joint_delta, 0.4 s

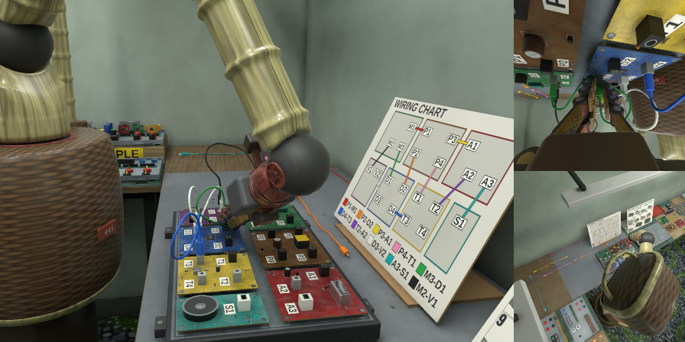R joints 16 41 35 74 26 83 14, 469 -3 873, -56 61 -55, -73 -68 -1, 10. Torso joints 256. Base. Camera 711 -701 1160, -25 93 -26, 96 26 1

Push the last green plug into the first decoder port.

R499492503506498488501511 B500500500
